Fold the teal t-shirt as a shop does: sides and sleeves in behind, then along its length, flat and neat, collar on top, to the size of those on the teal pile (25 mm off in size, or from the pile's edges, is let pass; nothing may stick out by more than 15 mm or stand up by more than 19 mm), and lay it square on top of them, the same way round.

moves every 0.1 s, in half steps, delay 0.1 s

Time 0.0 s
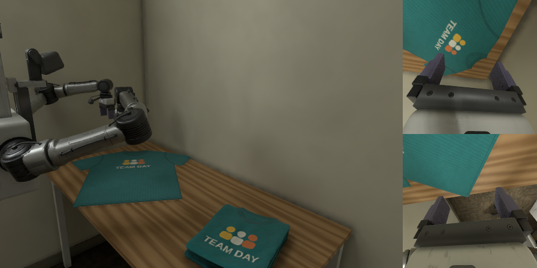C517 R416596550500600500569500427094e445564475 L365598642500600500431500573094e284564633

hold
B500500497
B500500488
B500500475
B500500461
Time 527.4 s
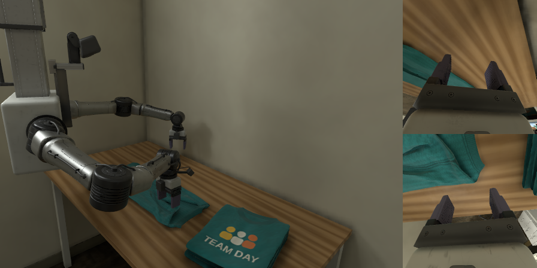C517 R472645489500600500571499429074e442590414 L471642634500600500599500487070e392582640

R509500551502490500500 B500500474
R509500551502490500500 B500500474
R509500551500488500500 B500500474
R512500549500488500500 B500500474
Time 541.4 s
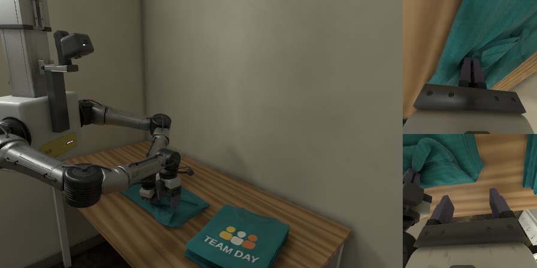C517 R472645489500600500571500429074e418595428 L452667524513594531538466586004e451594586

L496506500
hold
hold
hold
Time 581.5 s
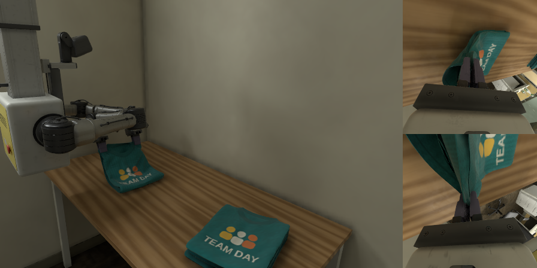C517 R373632593525593474564464432006e429574558 L410632628525593474564464432005e320589656

R530442467506500504500e542442466 L532444470504500506500e548458492
R530444467504500506500e542458464 L534444468504500506500
R532452468504500504500 L532452470506500506500
R526458471504500504500 L526458471
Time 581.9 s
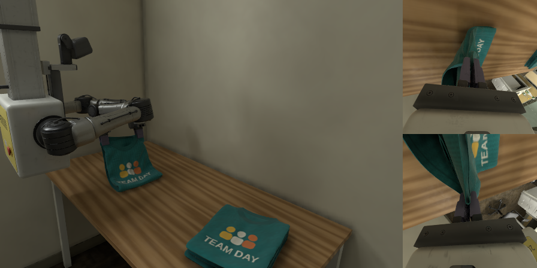C517 R379620587521595478565470431006e437564551 L417621622521595477565469431005e330581654

R521468477 L521468477504500502500
R513480485500500502500 L515480487502500502500
R508488492 L508486492
R504494496
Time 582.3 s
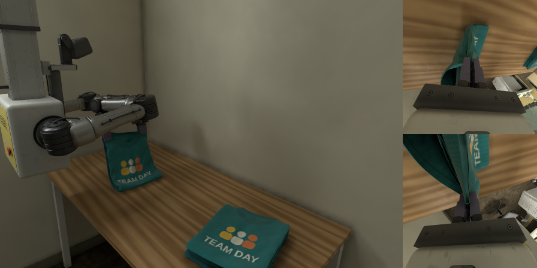C517 R383614582519596480566472430006e442561546 L421615617519596480566472430005e335578652

hold
L500500500
hold
R500500502502500500500
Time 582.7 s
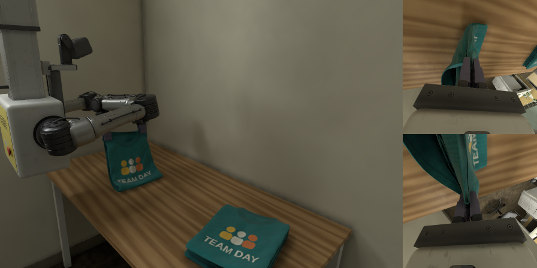C517 R383614582519596479566472430006e442561546 L421614617519596480566472430005e335578652

hold
hold
hold
R502494496 L504496498502500502500
R506488492502500502500 L508490492
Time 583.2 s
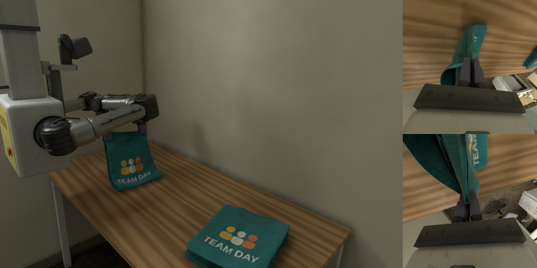C517 R383614582519596480566472430006e442561546 L421614617519596480566473430005e336577652

R515480485 L515478485502500502500
R523472477504500504500 L521470477504500502500
R528460471504500504500 L527460473506500504500
R530454469506500506500 L530454469506500506500
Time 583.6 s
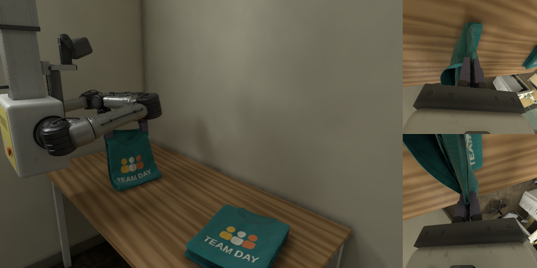C517 R388606577516597483567476429006e447558539 L426607612516597483567477429005e342573649

R529450471506500506500 L530448469506500506500
R529448471506500506500 L528446471508500506500
R525444473508500506500 L523446473508500506500e542454468
R523444475508500508500 L521444477508500508500e540452466
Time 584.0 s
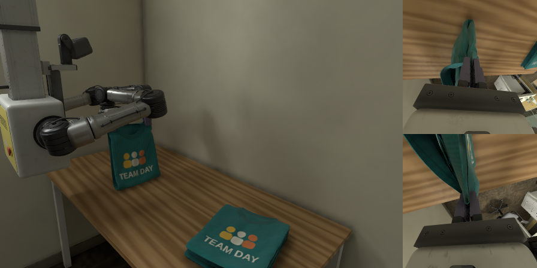C517 R394597571512599488568483428006e454553529 L431597606512598487567483428005e351565643

R519450479508500506500 L519450481508500508500e534456468
R517456483506500506500 L515456485508500506500
R511468489504500504500 L510468491506500504500
R506482492502500502500 L506480494
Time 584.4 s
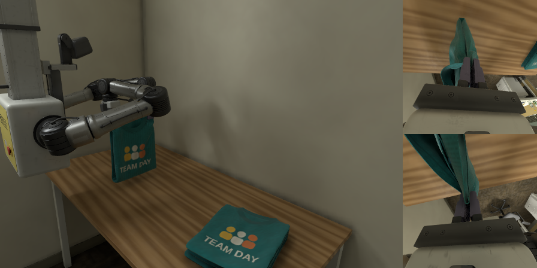C517 R397587567507599492568489428006e458550521 L435587603507599493568490428005e357558637

R502492498 L502492498
hold
hold
hold
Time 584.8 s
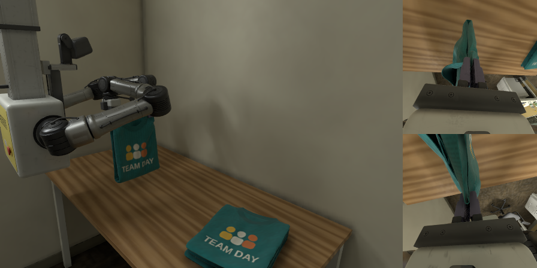C517 R397586567507599492569489428006e458550521 L435586603507599493568490428005e357557636

R500500500502500502500
hold
hold
hold
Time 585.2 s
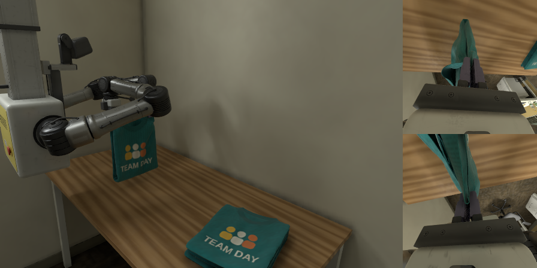C517 R397586567507600493569490428006e458550520 L435587603507599493568490428005e357557636

hold
hold
hold
hold
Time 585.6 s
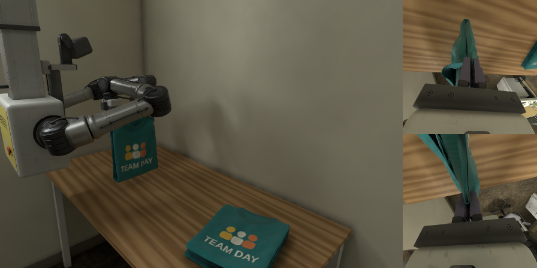C517 R397586567507600493569490428006e458550520 L435587603507599493568490428005e357557636

hold
hold
hold
hold
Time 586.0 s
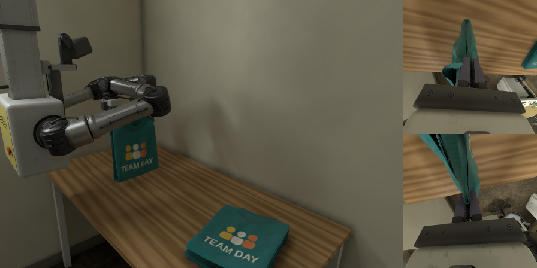C517 R397586567507600493569490428006e458550520 L435587603507599493568490428005e357557636

hold
hold
hold
B500500499
B500500495
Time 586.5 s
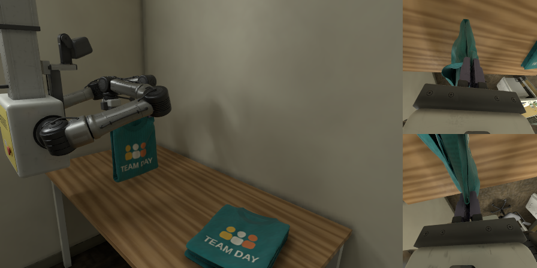C517 R397586567507600493569490428006e458550520 L435587603507599493568490428005e357557636

B500500490
B500500484
B500500478
B500500472
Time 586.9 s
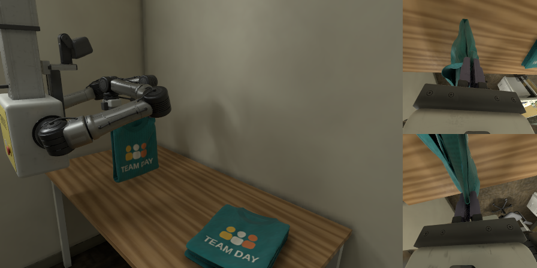C517 R399586565506600493566490426006e458550515 L438587599507599492566490425005e363557635

B500500466
B500500461
B500500456
B500500451
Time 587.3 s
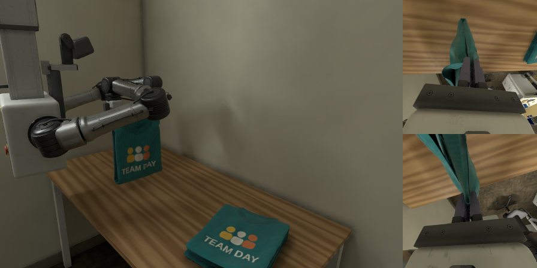C517 R405586557505600492557490418006e457550501 L447587586506599492556490418005e376557631

B500501446
B500500441
B500500436
L502498498500500500500 B500500432
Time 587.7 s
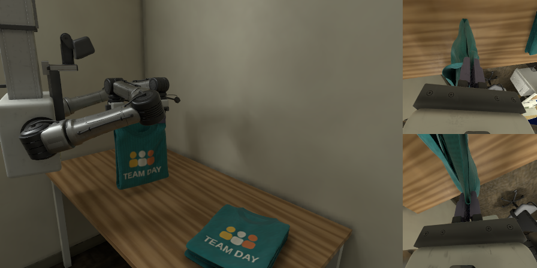C517 R411586544504600491542490410006e453550479 L457587565504599491542490410005e395557622

B500500429
B500500426
B500500423
B500500420
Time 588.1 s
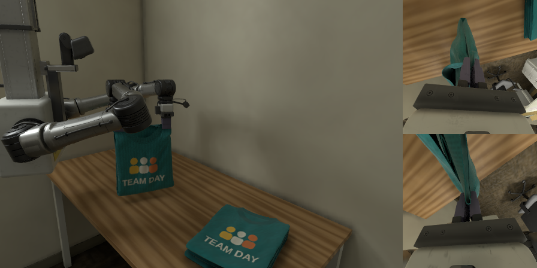C517 R414586528502600491525491404006e442550454 L464586541502600490524490403005e416557605

R500498498498502500500 B500500417
B500500415
R500500500 B500500414
B500500413
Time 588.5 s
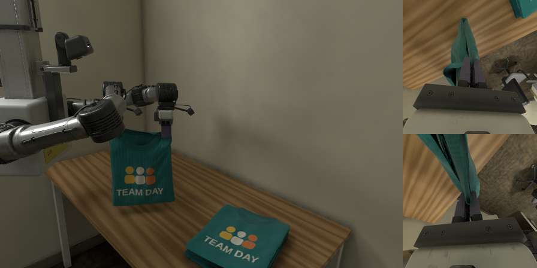C517 R415586508500599490500490401006e424550429 L467586508500600490500490400005e436557582

L498500500 B500500412
B500500411
B500500411
B500500412
